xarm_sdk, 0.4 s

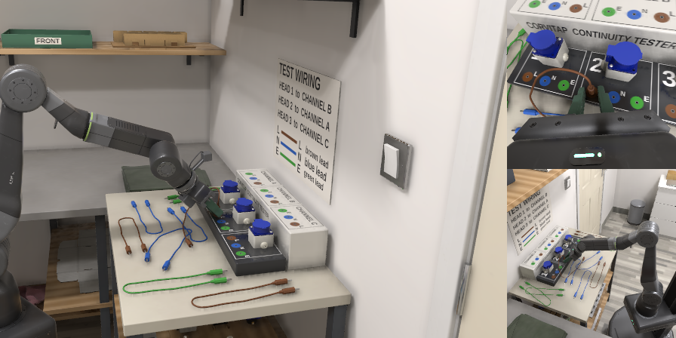R 554 -327 53, 65 -19 -74, -27 -96 0, 24. Base. Camera -481 -1269 636, 75 59 -31, 63 -78 4
arm.set_servo_cartesian([553.6, -327.3, 53.4, 179.7, -42.4, -15.7])
arm.set_gripper_position(182)
base.move(0.0, 0.0, 0.0)

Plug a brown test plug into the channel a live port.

arm.set_servo_cartesian([526.5, -319.0, 78.8, 178.0, -41.8, -13.3])
arm.set_gripper_position(206)
base.move(-0.1, 0.0, 0.0)
